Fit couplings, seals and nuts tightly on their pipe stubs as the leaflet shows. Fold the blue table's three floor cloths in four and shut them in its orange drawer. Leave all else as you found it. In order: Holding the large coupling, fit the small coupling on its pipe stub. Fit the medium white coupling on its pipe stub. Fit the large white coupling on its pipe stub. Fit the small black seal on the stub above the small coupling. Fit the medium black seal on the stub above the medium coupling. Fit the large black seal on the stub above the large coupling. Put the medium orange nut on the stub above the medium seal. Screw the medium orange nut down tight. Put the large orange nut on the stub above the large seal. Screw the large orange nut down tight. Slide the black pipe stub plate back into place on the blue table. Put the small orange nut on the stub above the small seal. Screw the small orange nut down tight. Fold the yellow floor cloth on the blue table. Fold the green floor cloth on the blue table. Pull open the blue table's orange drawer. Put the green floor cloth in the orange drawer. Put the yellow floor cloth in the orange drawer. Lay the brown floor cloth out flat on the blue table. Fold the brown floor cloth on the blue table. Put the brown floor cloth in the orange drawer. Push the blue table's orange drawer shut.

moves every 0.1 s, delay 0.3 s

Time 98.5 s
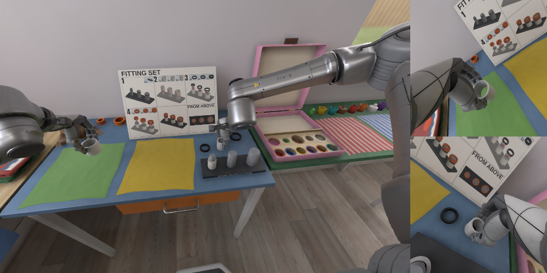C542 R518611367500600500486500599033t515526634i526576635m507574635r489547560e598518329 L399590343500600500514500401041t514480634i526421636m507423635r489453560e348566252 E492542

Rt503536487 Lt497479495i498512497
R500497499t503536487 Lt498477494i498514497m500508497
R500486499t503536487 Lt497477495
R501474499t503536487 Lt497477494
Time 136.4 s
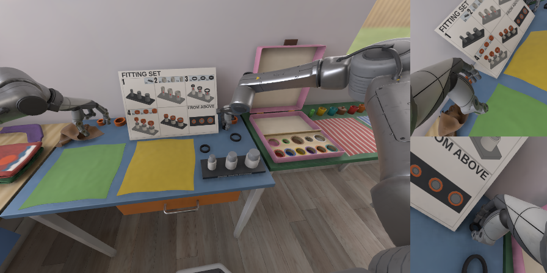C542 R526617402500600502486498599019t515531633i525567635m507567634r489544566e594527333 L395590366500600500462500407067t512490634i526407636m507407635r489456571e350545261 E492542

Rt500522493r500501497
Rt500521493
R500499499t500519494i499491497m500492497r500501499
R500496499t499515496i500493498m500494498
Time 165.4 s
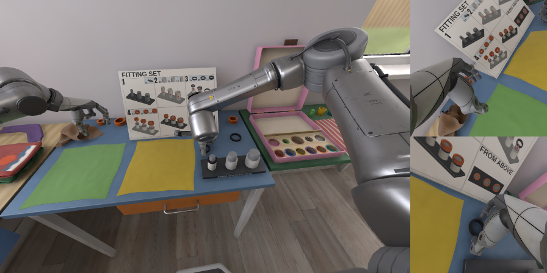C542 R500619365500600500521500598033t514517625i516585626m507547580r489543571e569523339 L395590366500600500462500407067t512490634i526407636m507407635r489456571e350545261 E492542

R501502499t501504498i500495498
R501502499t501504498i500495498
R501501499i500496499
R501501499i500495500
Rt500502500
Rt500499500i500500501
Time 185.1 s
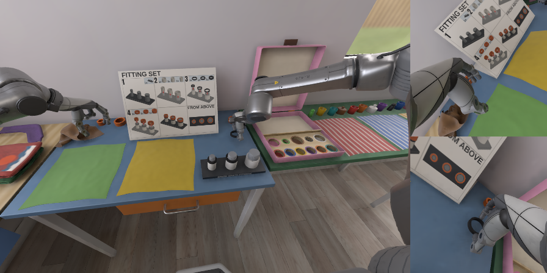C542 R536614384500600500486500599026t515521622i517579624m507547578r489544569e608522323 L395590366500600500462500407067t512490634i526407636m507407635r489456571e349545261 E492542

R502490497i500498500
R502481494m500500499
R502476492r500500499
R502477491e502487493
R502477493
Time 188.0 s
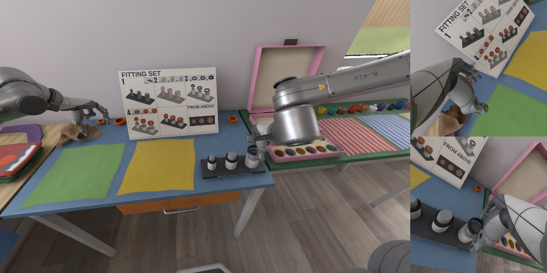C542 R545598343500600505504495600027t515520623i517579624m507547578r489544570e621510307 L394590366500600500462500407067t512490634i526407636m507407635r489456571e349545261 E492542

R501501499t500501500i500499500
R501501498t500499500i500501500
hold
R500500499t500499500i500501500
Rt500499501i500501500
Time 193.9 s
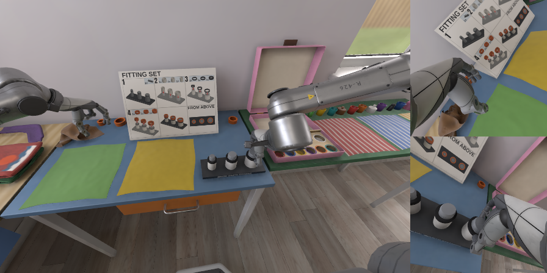C542 R545606344500600502504498600029t514519623i517581622m507546575r489545566e620513311 L395590366500600500462500407067t512490634i526407636m507407635r489456571e350546262 E492542

R501504499t501508499i501494499
Rt501509499i501493499
hold
Rt501510499i501491499m500500499r500500499
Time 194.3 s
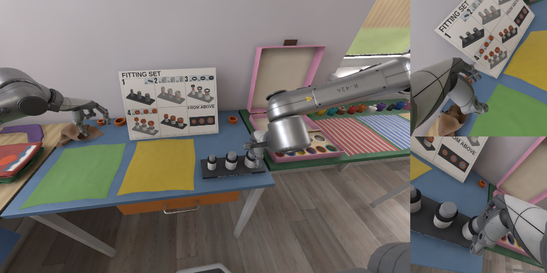C542 R545607344500600501503499600030t514518622i516582623m507547575r489544567e619513311 L394590366500600500462500407067t512490634i526407636m507407635r489456571e350546262 E492542

Rt501511499
Rt501512499i501490498
R501500499t501513499i502489498
R501498499t501510499i501491498
R501498499t500503500i500497500
Rt500499500i499500500
Rt500499501
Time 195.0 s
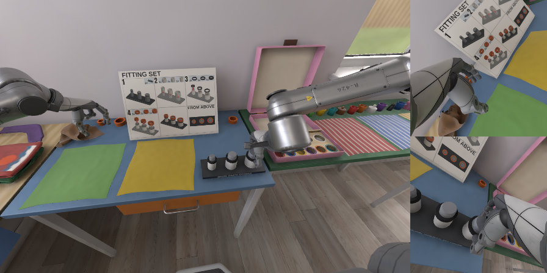C542 R545607344500600501503499600030t514519622i517581623m507548574r489544566e619513311 L394590366500600500462500407067t512490634i526407636m507407635r489456571e349546262 E492542

Rt500499501i500501500
Rt500499502i500501501
Rt499497504i500503504
Rt499497504i500505506m500500502r500500502
Rm500500504r500499503
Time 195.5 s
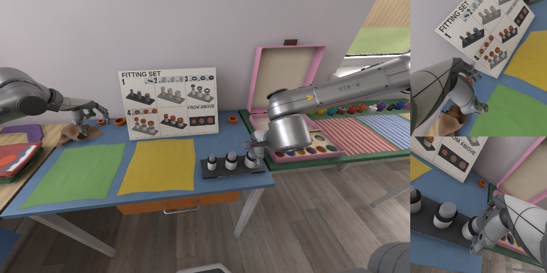C542 R545607343500600501504499600033t514516623i516583623m507548574r489544566e620513310 L394590366500600500462500407067t512490634i526407636m507407635r489456571e349546262 E492542

Rm500500504r500499504
Rm500500503r500500503
hold
R500498499m500500501
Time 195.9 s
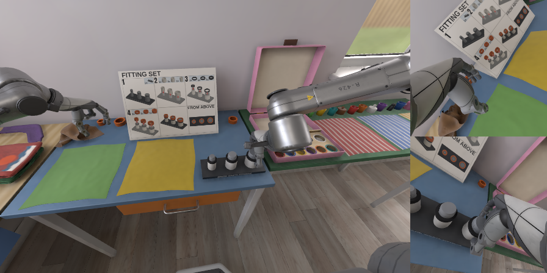C542 R545607343500600501504499600039t513513628i516589630m507547577r489543569e620513310 L394590366500600500462500407067t512490634i526407636m507407635r489456571e349546261 E492542

R500488499
R501478499
R501474500
R500476504
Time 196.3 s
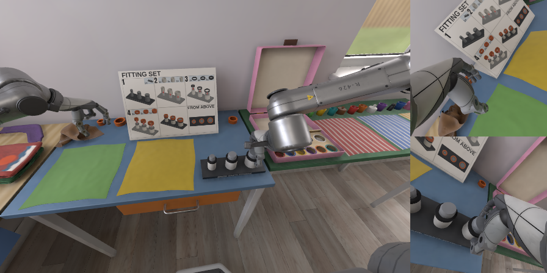C542 R545606343500600501504499600039t513513628i516589630m507547580r489544571e620513310 L394590366500600500462500407067t512490634i526407636m507407635r489456571e349546261 E492542

R498484517500497500500
R498492530499494500500
R498497537499492501500e498501503
R498499540500492501500
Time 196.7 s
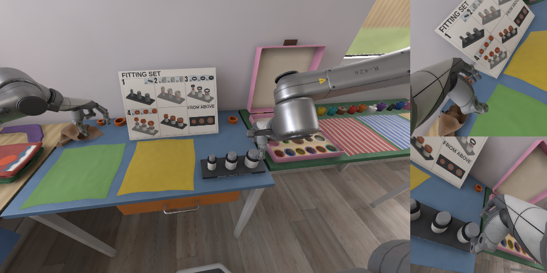C542 R545596345500600501503499600039t513513628i516589630m507547580r489544571e622509306 L394590366500600500462500407067t512490634i526407636m507407635r489456571e349546262 E492542

R497499540501492500500
R497499537501492500500
R499499524501495501500
hold
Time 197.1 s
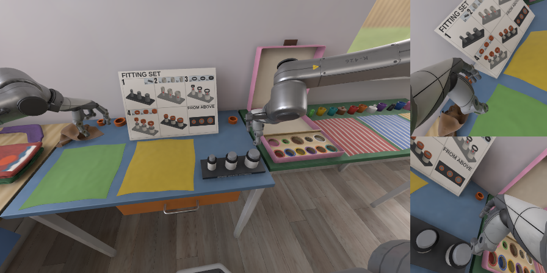C542 R543595361500600500492500600039t513513628i516589630m507547580r489544571e621509307 L394590366500600500462500407067t512490634i526407636m507407635r489456571e349546262 E492542

hold
hold
R500500499500500500500
hold
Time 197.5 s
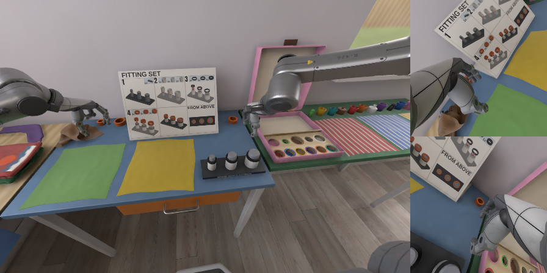C542 R543595369500600500486500599039t513513628i516589630m507547580r489544571e620511309 L394590366500600500462500407067t512490634i526407636m507407635r489456571e349546261 E492542

Rt500499501i500501501m500500501
Rt499495504i502507504m499500513
Rt497487506i505515506m498509534
Rt497483505i505519504m499540549
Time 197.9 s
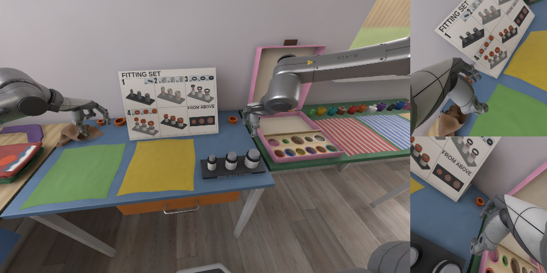C542 R543595369500600500486500599039t513513628i516589630m507547580r489544571e620511309 L394590366500600500462500407067t512490634i526407636m507407635r489456571e349546261 E492542

Rt497485502i506511502m501556539
Ri505506499m502549518
Rt499496499m502529502
hold
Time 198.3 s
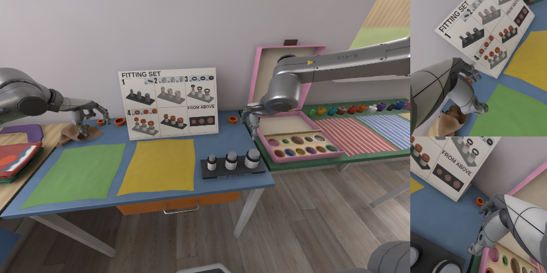C542 R543595369500600500486500599078t510496634i521609636m505572628r489544571e620511309 L394590366500600500462500407067t512490634i526407636m507407635r489456571e349546261 E492542

hold
R499501513t501504500i500495500m500495500
R497503526t501508500i500491500m500491500
R496504533t502510500i500490500m500489500e484504517
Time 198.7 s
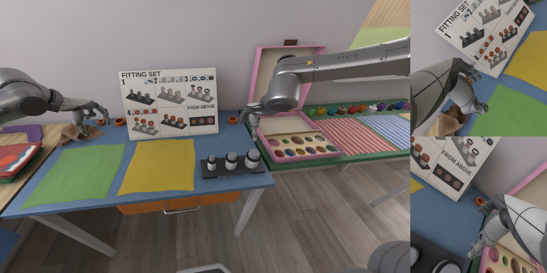C542 R543595369500600500486500599104t509491633i525612635m507612635r489544571e620511309 L394590366500600500462500407067t512490634i526407636m507407635r489456571e349546261 E492542

R496504533t502510500i500491500m500489500
R496503532t502510500i500494500m500489500
R497503532t501506500i500494500m500495500
R497503533t501505500i500494500m500496500
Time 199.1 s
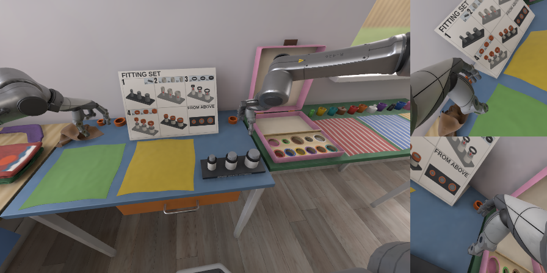C542 R541597379500600499486501599085t510500634i525601635m507602635r489544571e616512313 L394590366500600500462500407067t512490634i526407636m507407635r489456571e349546261 E492542

R497504533t500509501i500495501m500496500
R496504533t500501500i500499500m500499500
R496503532t500499500i500499500m500499500
R496503532
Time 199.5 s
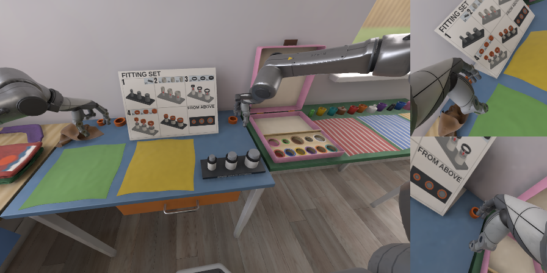C542 R540599394500600499486501599068t512509634i525593635m507593635r489544571e610515320 L394590366500600500462500407067t512490634i526407636m507407635r489456571e349545261 E492542

R497504532
R497506529e481512514
R498509524
R499511515
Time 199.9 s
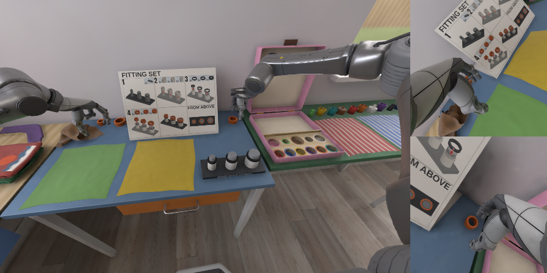C542 R538600407500600499486501599065t512510634i525591635m507591635r489544571e604520326 L395590366500600500462500407067t512490634i526407636m507407635r489456571e349545261 E492542

R500514507
R501517502
R500518500
R500512498
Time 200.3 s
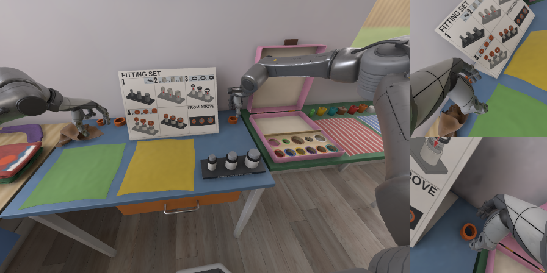C542 R537605416500600499486501599065t512510634i525591635m507591635r489544571e597525330 L395590365500600500462500407067t512490634i526407636m507407635r489456571e350545261 E492542

R501504498
hold
hold
hold
